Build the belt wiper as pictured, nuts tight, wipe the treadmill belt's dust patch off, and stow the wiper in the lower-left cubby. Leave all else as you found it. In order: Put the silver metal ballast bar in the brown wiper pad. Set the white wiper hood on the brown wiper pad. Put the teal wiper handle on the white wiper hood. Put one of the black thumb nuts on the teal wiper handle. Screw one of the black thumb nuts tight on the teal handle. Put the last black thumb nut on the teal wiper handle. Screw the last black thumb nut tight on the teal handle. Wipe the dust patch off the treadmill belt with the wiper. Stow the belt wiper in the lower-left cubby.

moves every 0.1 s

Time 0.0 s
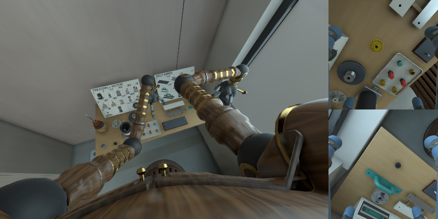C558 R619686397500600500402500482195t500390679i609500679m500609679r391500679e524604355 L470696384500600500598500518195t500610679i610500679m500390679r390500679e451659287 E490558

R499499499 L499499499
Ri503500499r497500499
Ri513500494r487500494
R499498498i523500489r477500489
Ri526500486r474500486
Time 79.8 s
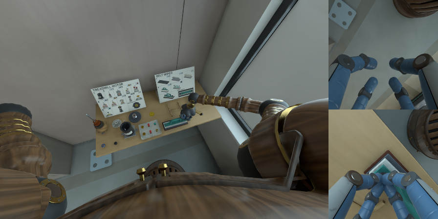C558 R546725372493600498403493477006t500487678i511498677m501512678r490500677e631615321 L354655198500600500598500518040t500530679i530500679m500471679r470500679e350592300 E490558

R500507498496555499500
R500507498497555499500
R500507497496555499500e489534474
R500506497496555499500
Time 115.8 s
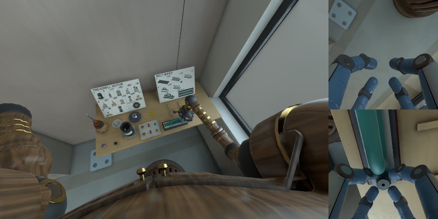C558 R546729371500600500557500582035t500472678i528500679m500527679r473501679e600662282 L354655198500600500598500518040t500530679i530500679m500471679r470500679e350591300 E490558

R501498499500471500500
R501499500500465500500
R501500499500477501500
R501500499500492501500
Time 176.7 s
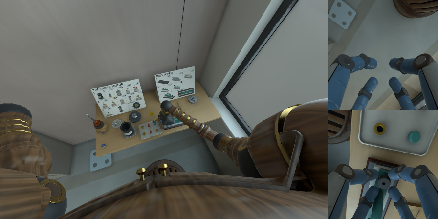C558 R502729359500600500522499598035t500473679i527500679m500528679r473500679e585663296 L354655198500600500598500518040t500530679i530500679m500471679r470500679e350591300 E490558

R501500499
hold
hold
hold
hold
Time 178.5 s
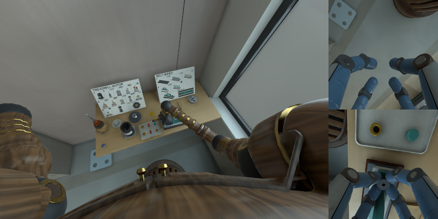C558 R502730359500600500534500594018t500481678i520500678m500520678r481501677e584664294 L354655198500600500598500518040t500530679i530500679m500471679r470500679e350591300 E490558

R501502499500516500500t500520488r527499483
R501501499500516500500
R501501499500516500500
R501501499500516500500
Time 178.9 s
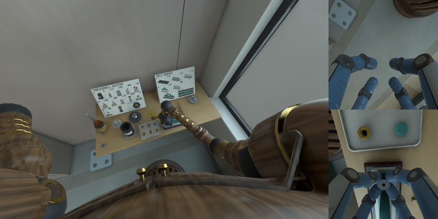C558 R502730359500600500556500583018t500481678i520500678m501519678r482501677e580667290 L354655198500600500598500518040t500530679i530500679m500471679r470500679e351592300 E490558

R501501499500516500500
R502501499500517500500
R502501499500516500500
hold
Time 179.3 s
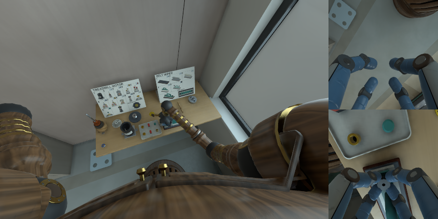C558 R502730359499600499573501569018t500481678i520500678m501519678r482501677e575669285 L355655198500600500598500518040t500530679i530500679m500471679r470500679e351592300 E490558

R501501500501503499500
hold
R502501499500501500500i472502482m497472482r527497483
hold
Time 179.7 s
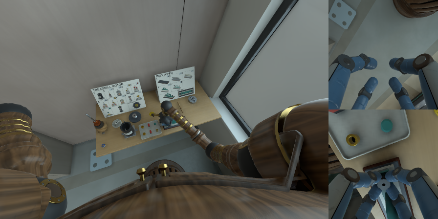C558 R502730359500600500574500568018t500481678i520500678m501519678r482501677e574669284 L355655198500600500598500518040t500530679i530500679m500471679r470500679e351592300 E490558

hold
Rt500515491i478501487m498478487r520498488
Rt500505497i492500496m499492496r507499496
Rt500499500i501500500m500501500r499500500
Rt500499500i501500500r499500500
R501502499t500499500i501500500m500502500r498500500
Rt500498500i502500500m499502500r498500500
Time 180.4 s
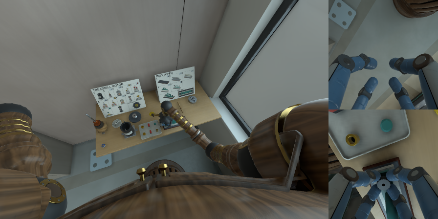C558 R502730359500600500574500568023t500479679i523499679m502522678r479501678e574669284 L355655198500600500598500518040t500530679i530500679m500471679r470500679e351592300 E490558

Rt500495500i505500500m499505500r495500500
Rt500494500i506501500m498506500r494500501
R501499499i503501500m498507500
Rt500498500m498506501
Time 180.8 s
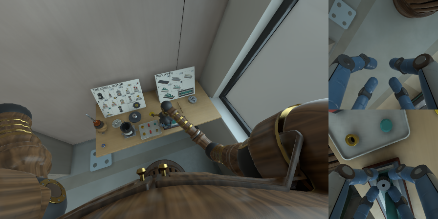C558 R502731359500600500574500567035t500473679i527500678m501528678r474501678e574669284 L354655198500600500598500518040t500530679i530500679m500471679r470500679e351591300 E490558

R501499499500499500500
R501498499500492500500r499499500e508496509
R502497499500485500500
R502496500500482501500m500498500
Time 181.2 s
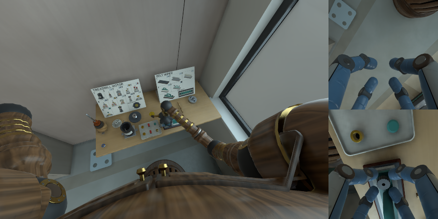C558 R502730359500600500563500578038t500473679i527500678m499530679r473500678e577668287 L355655198500600500598500518040t500530679i530500679m500471679r470500679e351592300 E490558

R501497499500480501500
R502498499500472500500m501497500e519488523
R501499499500465500500
R501499500500476501500
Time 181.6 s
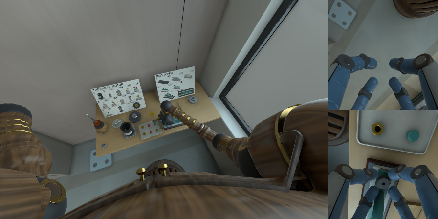C558 R502729359501600500524499597035t500473679i527500678m500528679r473500678e585663296 L354655198500600500598500518040t500530679i530500679m500471679r470500679e350592300 E490558

R502500499499492501500
hold
R501499499500500500500
Rt500503500i498500500m500497500r502500500
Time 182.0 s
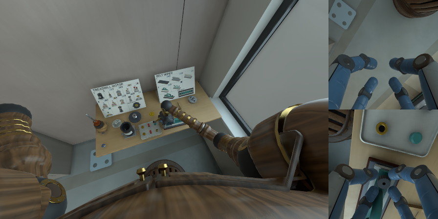C558 R502729359500600500521500598035t500473679i527500678m500527679r473500678e586662297 L354655197500600500598500518040t500530679i530500679m500471679r470500679e350592300 E490558

Rt500505500i496500500m500495500r504500500
Rm500495500
Rt500505500i496500500m500495500r504500500
Rt500505500i496500500m500494500r504500500
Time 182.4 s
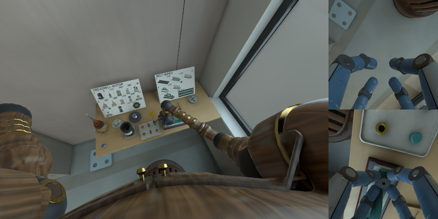C558 R502729359500600500522500598024t500478679i523500679m500522679r477500679e586662297 L354655198500600500598500518040t500530679i530500679m500471679r470500679e350592300 E490558

Rt500505500i496500500m500494500r504500500
R501500499t500499500i501500500m500500499r505500500
R501503499t500499499r505500500
R501505499500502500500t500509495i488500494m500486492r510500494
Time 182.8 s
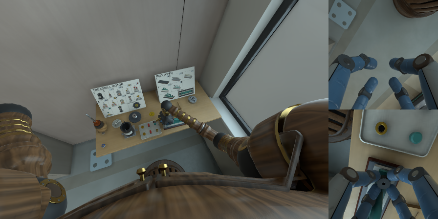C558 R502730359500600500522500598024t500478679i523500679m500522679r480500680e586662297 L354655198500600500598500518040t500530679i530500679m500471679r470500679e350592300 E490558

R501504499500507500500t500518491i476500487m500475487r520500487
R501501499500513500500t500521489i471500483m500470483r525500483
R501501499500516500500t500522488i470500482m499468481r527499482
R501501499500516500500
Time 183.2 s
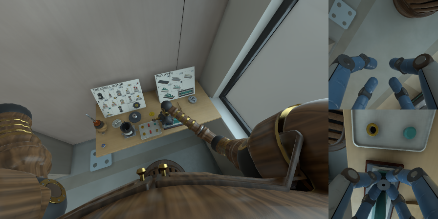C558 R502730359500600500540500592019t500481679i520500678m500520679r481500678e583665293 L354655198500600500598500518040t500530679i530500679m500471679r470500679e350592300 E490558

R501501499500516500500r527499482e491506491
R501501499500517500500
R501501499501517500500
R501501499501516500500
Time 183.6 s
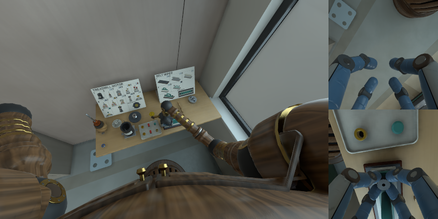C558 R502730359500600500561500579019t500481679i520500678m500520679r481500678e578667288 L354655198500600500598500518040t500530679i530500679m500471679r470500679e350591300 E490558

R501501499500516500500
R501501499500516500500
R501501499500510500500
hold
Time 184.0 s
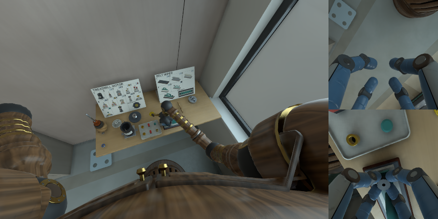C558 R502730359500600500573500568019t500481679i520500678m501520679r481501678e574669284 L354655198500600500598500518040t500530679i530500679m500471679r470500679e351591300 E490558

hold
Rt500511494i485501492m499483492r514499492
Rt500499500i499500500m500499500r501500500
Ri501500500m500501500r499500500
R501501499500501500500t500499500i501500500m500501500r499500500
Rt500499499i502500499m499502499r498500499
Rt500498499i502500499m499502499r498500499
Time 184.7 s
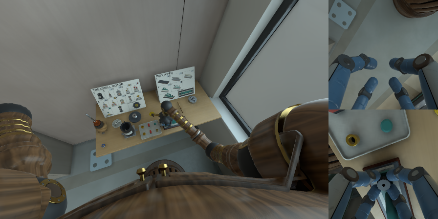C558 R502730359500600500574500568024t500478679i523500678m502522679r479501678e574669284 L354655198500600500598500518040t500530679i530500679m500471679r470500679e351591300 E490558

Rt500493500i506500500m499506499r493500500
Rm498507499
Rt500496500i503500501r496499501
Rm498504501
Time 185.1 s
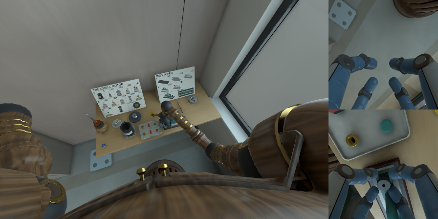C558 R502730359500600500574500567037t500472679i528500679m500528678r473500678e574669284 L354655198500600500598500518040t500530679i530500679m500471679r470500679e351591300 E490558

R502499499500496500500e505497507
R502498499500489500500
R502497500500483500500
R501496499500482500500m500498500
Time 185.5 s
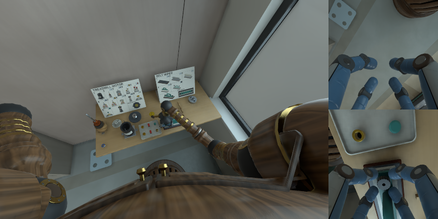C558 R502730359500600500560500580038t500472679i528500679m499530679r473500679e577668287 L354655198500600500598500518040t500530679i530500679m500471679r470500679e350592300 E490558

R501496499500476500500m501497500
R501498499500466501500e522486527
R501500500500469501500
R502500500500485500500
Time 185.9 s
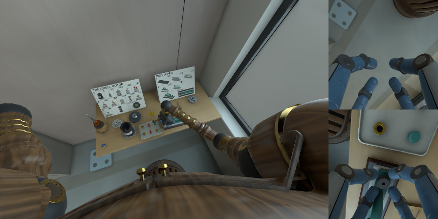C558 R502729359500600500523499597035t500472679i528500679m500527679r473500679e585663296 L354655198500600500598500518040t500530679i530500679m500471679r470500679e350591300 E490558

hold
R501499498499500501500
hold
hold
Rt500504500i495500500m500494500r505500500
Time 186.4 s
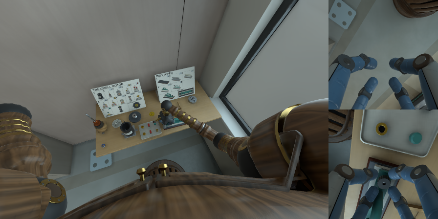C558 R502729359500600500522500598035t500472679i528500679m500527679r473500679e586662297 L354655198500600500598500518040t500530679i530500679m500471679r470500679e350591300 E490558

R501500500
Rt500504500i494500500m500494500r505500500
Rt500504501i494500500m500494500r505500500
Rt500504500i494500499m500499499r505500500
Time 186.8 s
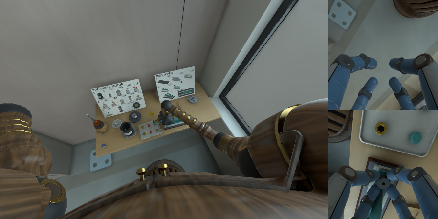C558 R502729359500600500522500598025t500477679i523500680m500522680r478500679e586662297 L354655198500600500598500518040t500530679i530500679m500471679r470500679e350591300 E490558

Rt500505500i499500499r502500500
R501502499t500504497i492500495m500490495r507500496
R501505499500501500500t500511493i480500489m500478489r518500489
R501504499500507500500t500518489i470500482m500469482r528500482
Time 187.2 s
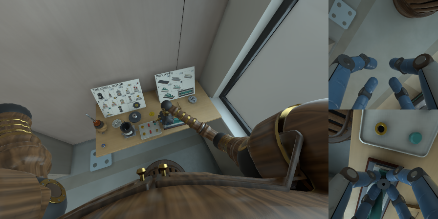C558 R502730359500600500523500597022t500479678i521500679m500521679r480500678e586662297 L354655198500600500598500518040t500530679i530500679m500471679r470500679e350591300 E490558

R501503499500513500500t500520488i469501481m501468480r529501481
R501502499500515500500
R501502499500516500500m500470481
R501502499501516500500i470503481r528499482
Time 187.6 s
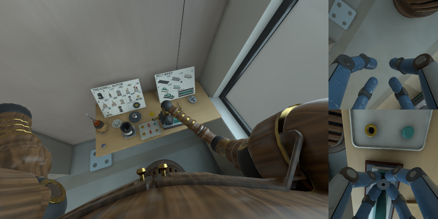C558 R502730359500600500543501590019t500480678i520497678m502519678r481501678e582665292 L354655198500600500598500518040t500530679i530500679m500471679r470500679e350591300 E490558

R501502498500516500500m498470481r528498482e490505491
R501502499500516499500i470506481m496470481r528496482
R501502499500516499500
R501502499500516500500i471509481m493470481r527493482
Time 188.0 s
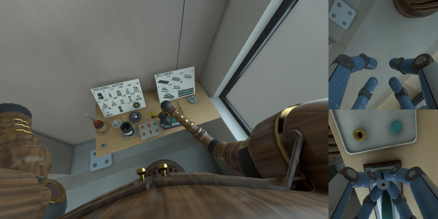C558 R502730359500600500563500578018t500481678i519495678m504519678r482504677e577668288 L354655198500600500598500518040t500530679i530500679m500471679r470500679e350591300 E490558

R501502499500516500500
R502501499500510500500i472512482m491471482r527490483
hold
Ri472513482m489471482r527489483
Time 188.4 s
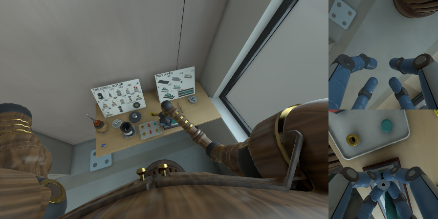C558 R502730359500600500573501568018t500481678i519495678m505518678r482505677e574669284 L355655198500600500598500518040t500530679i530500679m500471679r470500679e351591300 E490558

Ri472514482r527488483
Rt500514492i477506487m496477487r521496488
Rt500505497i492504496m497492496r508497496
Rt500499500i500499500m501500500r500501500
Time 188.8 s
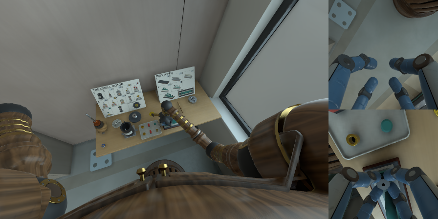C558 R502730359500600500573500568019t500480678i520495678m505519678r482505677e574669284 L354655198500600500598500518040t500530679i530500679m500471679r470500679e351591300 E490558

R501502499t500499500i501500500m500501500r499500500
Rt500499500i501500500m499502500r498500500
Rt500498499i502500499m499502499r498499499
Rt500495500i504501500m498506500r495498500
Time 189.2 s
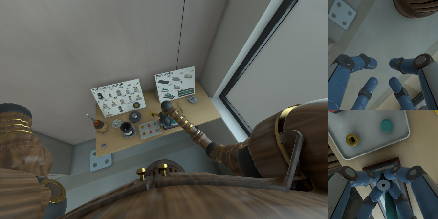C558 R502730359500600500574500568024t500478678i522494678m505521678r479505678e574669284 L354655198500600500598500518040t500530679i530500679m500471679r470500679e351591300 E490558

Rt500494501i506504500m497507500r494497501
Rt500496501i504504501m496505501r495497501
Ri502504501r497497501
R501499499500499500500
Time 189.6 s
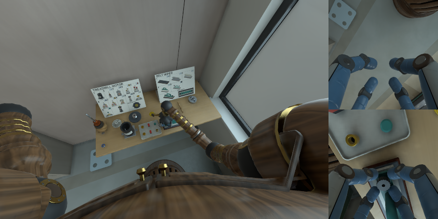C558 R502731359500600500574500568035t500473678i527498679m501527679r474502678e574669284 L354655198500600500598500518040t500530679i530500679m500471679r470500679e350591300 E490558

R501498499500493500500m499500500
R502497499500486500500i500501500e512494513
R502496499500482500500
R501496499500480500500
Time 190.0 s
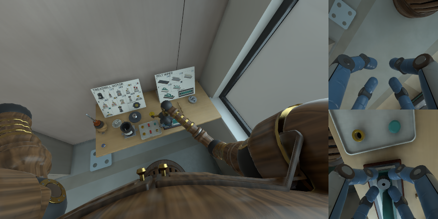C558 R502730359500600500560500580035t500473678i527500679m500527679r473501679e578667288 L355655198500600500598500518040t500530679i530500679m500471679r470500679e351591300 E490558

R501498499500471501500
R502499499500464501500e523484527
R502499500500476500500
R501500500500492500500
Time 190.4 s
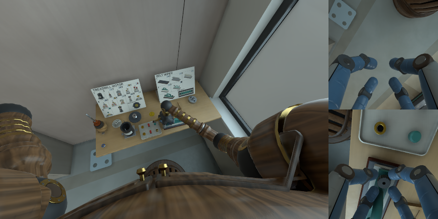C558 R502729359501600500522500597035t500473678i527500679m500527679r473500679e586662297 L354655198500600500598500518040t500530679i530500679m500471679r470500679e350592300 E490558

hold
hold
hold
R502499499
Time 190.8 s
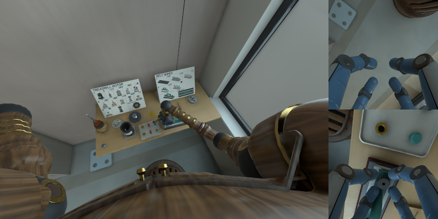C558 R502729359500600500522500598035t500473678i527500679m500527679r473500679e586662297 L354655197500600500598500518040t500530679i530500679m500471679r470500679e351592300 E490558

Rt500504500i495500500m500495500r504500500
hold
Rt500504500i494500500m500495500r505500500
Rt500504500i494500499m500495500r505499500
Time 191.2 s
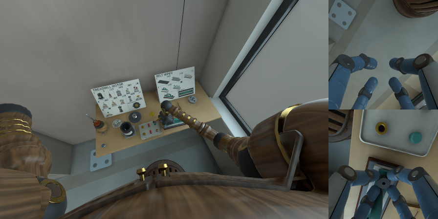C558 R502729359500600500522500598027t500477678i523500680m500523679r477501679e586662297 L354655198500600500598500518040t500530679i530500679m500471679r470500679e350592300 E490558

Rt500504500i499500499m500495500r505499500
Rt500504500m500499499r505500500
R501501499t500503498i491500496m500492496r507500497
R501504499t500510494i479500490m500482490r516500490
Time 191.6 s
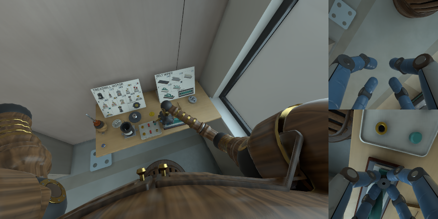C558 R502729359500600500522500598023t500479679i522500679m501521679r480500679e586662297 L354655198500600500598500518040t500530679i530500679m500471679r470500679e350592300 E490558

R501505499500504501500t500514491i473500485m500475485r522500485
R501504499500510500500t500516490i472500483m500474484r524500484
R501503499500515500500t500517489i470501481m499472482r526499483
R501503499500517500500t500518490i469502481m498471482r527498483
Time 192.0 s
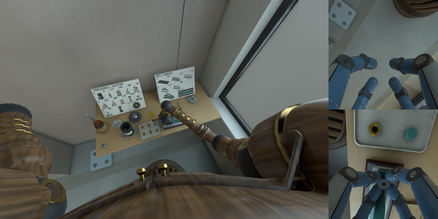C558 R502730359500600500537500593020t500480677i521498679m502520678r481502678e584664294 L354655198500600500598500518040t500530679i530500679m500471679r470500679e350592300 E490558

R501503499500517500500t500518489i469504481
R501503499500516500500r527496483
R501503499500516500500e489505492
R501502499500517499500i470507481m495472482r527494482
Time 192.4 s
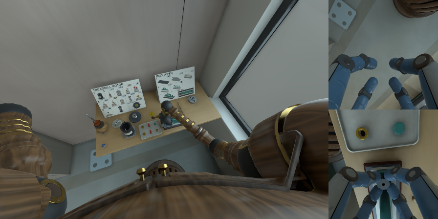C558 R502730359500600500558500581019t500480677i520496678m504519678r481504677e579667289 L354655198500600500598500518040t500530679i530500679m500471679r470500679e351592300 E490558

R501502499500517499500
R501502499500517500500i470510482m493473483r527492483
R501502498500513500500i471511482m492473483r527490483
Ri472512482m490474484r527488483
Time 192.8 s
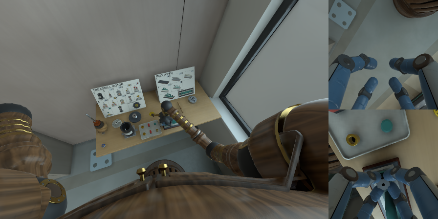C558 R502730359500600500573500568018t500481677i519495678m506518677r482505677e574669284 L354655198500600500598500518040t500530679i530500679m500471679r470500679e351592300 E490558

hold
Ri472513482m488474483r526487483
hold
Rt500509495i485504492m496486492r514496492
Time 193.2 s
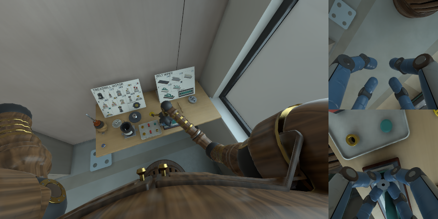C558 R502730359500600500573500568018t500481677i519497678m505519677r482504677e574669284 L354655198500600500598500518040t500530679i530500679m500471679r470500679e351592300 E490558

Rt500501500i500499500m501500500r500501500
Rt500499500i501499500m500501500r499501500
R502502499t500498500i501500500m500501500r499500500
Rt500498499i501500499m499501499r498499499
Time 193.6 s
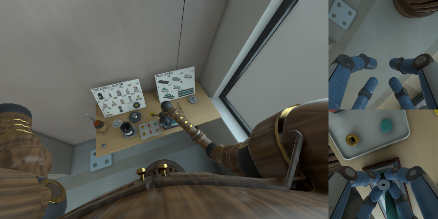C558 R502731359500600500574500568023t500478677i522495679m506521678r480505678e574669284 L354655198500600500598500518040t500530679i530500679m500471679r470500679e351592300 E490558

Rt500497500i502500500m499502500r498500500
Rt500497500i502500499m499503500r497500500
Rt500498500
R501498499500496500500i503501500m499503500r497499500
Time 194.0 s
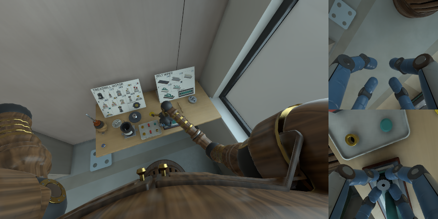C558 R502731359500600500573500568028t500475677i523495678m505523677r477505677e574669284 L354655198500600500598500518040t500530679i530500679m500471679r470500679e351592300 E490558

R501497499500489500500t500499501i503503501m497503501r497497501e509496512
R501497499500483500500t500498501i503504501m496503501r497496501
R501497499500482501500t500498501m496502501r497497501
R502497500500476501500r498498501
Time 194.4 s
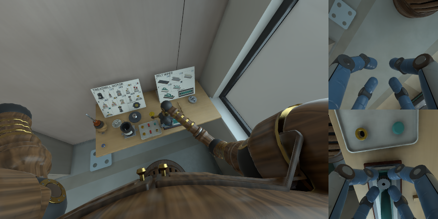C558 R502729359500600500553500584033t500474678i526499679m501526678r474501678e579667289 L354655198500600500598500518040t500530679i530500679m500471679r470500679e350591300 E490558

R502498499500466500500t500499501e522485528
R501499499500469500500i501501500m499501500
R501500499499484501500
hold
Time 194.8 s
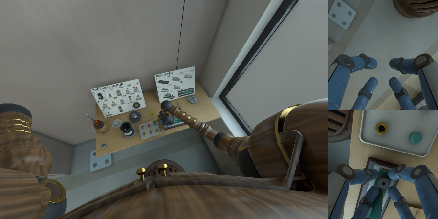C558 R502729359500600500521500598034t500473679i527500679m500527678r473500679e586662297 L354655197500600500598500518040t500530679i530500679m500471679r470500679e350591300 E490558

R501499499
hold
hold
Rt500503500i498500500m500498500r503500500
Rt500505500i495500500m500496500r505500500
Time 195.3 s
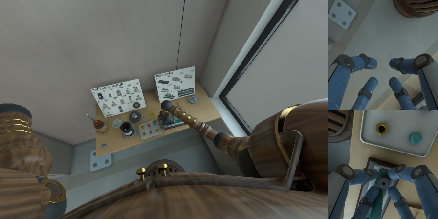C558 R502729359500600500521500598034t500473679i527500679m500527678r473500679e586662297 L354655198500600500598500518040t500530679i530500679m500471679r470500679e350591300 E490558

Rt500505500
Rt500505500i495500500m500496500r505500500
Rt500505500i495500500m500496500r505500500
R501500499t500503500i499500500m500496500r505500500
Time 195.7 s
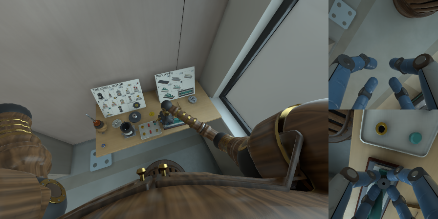C558 R502729359500600500521500598024t500479679i523500679m500523679r479500679e586662297 L354655198500600500598500518040t500530679i530500679m500471679r470500679e350591300 E490558

R501502499t500504498i494500497m500495498r505500497
R501505499500502500500t500512493i483500490m500484491r516499490
R501505499500507500500t500519488i473500483m500474483r526499483
R501503499500513500500t500520487i470500481m500471481r529499481
